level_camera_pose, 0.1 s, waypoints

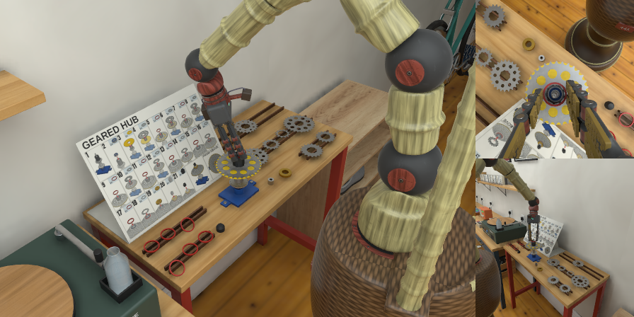R -5 748 1040, 31 95 6, 1 6 -100, 39. Base. Camera 919, 0 60 80, 100 1 0
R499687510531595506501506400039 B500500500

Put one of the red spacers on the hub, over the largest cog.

R499688510529595505501505400029
